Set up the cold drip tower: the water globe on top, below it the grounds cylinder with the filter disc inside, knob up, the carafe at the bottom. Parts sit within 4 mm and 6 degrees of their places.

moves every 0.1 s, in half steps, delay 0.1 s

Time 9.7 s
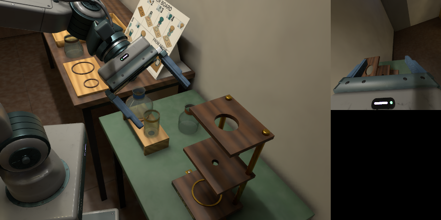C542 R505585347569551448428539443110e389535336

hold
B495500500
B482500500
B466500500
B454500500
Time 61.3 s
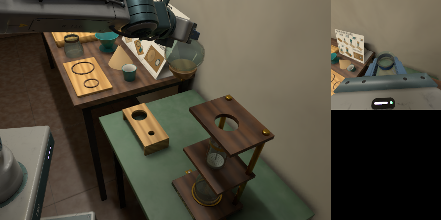C542 R521576412551548571581500442044e418536323

R556458406500520500500e489498494
R554464404502522500500e493500493
R553470401500522498500
R553476401500520498500
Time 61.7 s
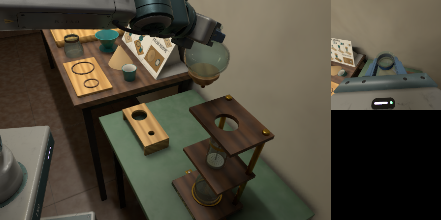C542 R533568392561548563572500430044e415535322

R550480403500520500500
R543490414500518500500
R533498433500514500500
R521512457500510498500
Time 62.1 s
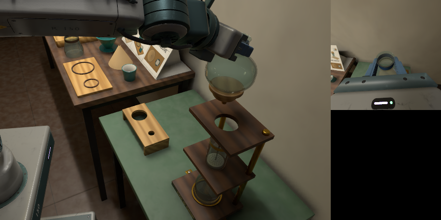C542 R543565373569548554562500422044e416535322

R512524476500506498500
R504528490
R500524498e505508485
R498516500
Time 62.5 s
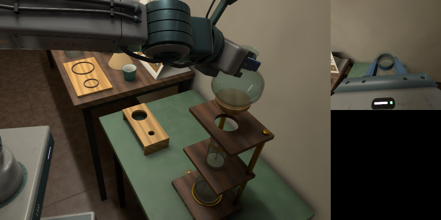C542 R545570368571548552559500419044e417536319

hold
hold
R500498502
hold
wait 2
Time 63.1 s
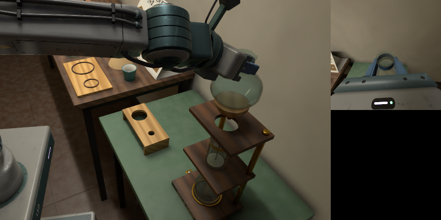C542 R545571368571548552559500419044e417537318

R500512498
R500524498
R500538498
R500544498
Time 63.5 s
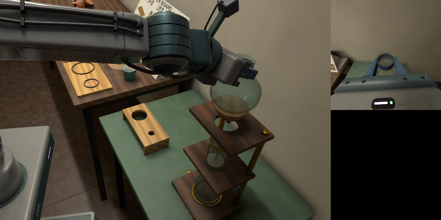C542 R545575368571548552559500419044e418538317

R500544500
R500540500
R498530500
R500518498
